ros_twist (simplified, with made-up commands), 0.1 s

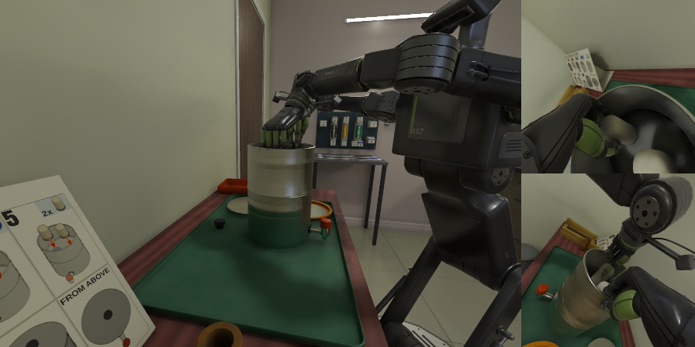R 436 -198 280, 20 17 -97, 73 63 26, 0, tips 15 41 124, 23 54 126, 6 54 125, -10 43 56, -22 42 51. L 542 -104 258, 0 0 -100, -91 -41 0, 30, tips 15 -16 125, 15 -79 125, 7 -44 74, -10 -40 66, -21 -39 60. Base. Camera 766 503 359, -28 -93 -23, -96 28 1

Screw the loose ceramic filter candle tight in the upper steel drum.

right_twist: {linear: {x: 0.000, y: 0.000, z: 0.000}, angular: {x: 0.00, y: 0.00, z: 0.00}}
right_gripper: {position: 0.000}
right_thumb: {thumb_x: -0.011, thumb_y: -0.006, thumb_z: 0.005}
right_index: {index_x: -0.004, index_y: -0.013, index_z: 0.001}
right_middle: {middle_x: 0.000, middle_y: 0.000, middle_z: 0.000}
right_ring: {ring_x: 0.000, ring_y: 0.000, ring_z: 0.000}
right_little: {little_x: 0.000, little_y: 0.000, little_z: 0.000}
left_twist: {linear: {x: 0.000, y: 0.000, z: 0.000}, angular: {x: -0.01, y: -0.04, z: -0.59}}
left_gripper: {position: 0.027}
left_thumb: {thumb_x: 0.000, thumb_y: 0.000, thumb_z: 0.000}
left_index: {index_x: 0.000, index_y: 0.000, index_z: 0.000}
left_middle: {middle_x: 0.000, middle_y: 0.000, middle_z: 0.000}
left_ring: {ring_x: 0.000, ring_y: 0.000, ring_z: 0.000}
left_little: {little_x: 0.000, little_y: 0.000, little_z: 0.000}
cmd_vel: {linear: {x: 0.000, y: 0.000}, angular: {z: 0.00}}
